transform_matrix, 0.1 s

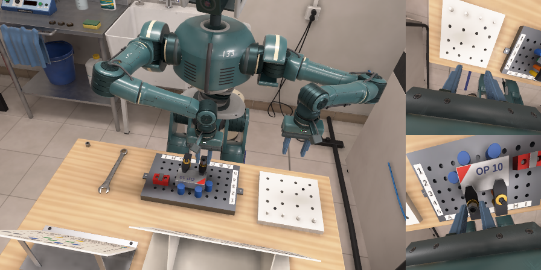R 346 28 85, 1 0 -100, 3 -100 0, 25. L 342 310 187, 0 0 -100, 2 -100 0, 46. Base. Camera 1059 107 874, -72 -9 -68, -16 99 5
right matrix: 1.000 0.029 0.008 0.346 0.029 -1.000 -0.001 0.028 0.008 0.002 -1.000 0.085; gripper: 0.025
left matrix: 1.000 0.018 0.000 0.342 0.018 -1.000 -0.002 0.310 0.000 0.002 -1.000 0.187; gripper: 0.046
base: 0.000 0.000 0.000

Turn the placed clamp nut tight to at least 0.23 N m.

right matrix: 0.856 0.518 0.011 0.346 0.518 -0.856 -0.009 0.029 0.005 0.013 -1.000 0.085
left matrix: 1.000 0.018 0.001 0.342 0.018 -1.000 -0.002 0.310 0.001 0.002 -1.000 0.187
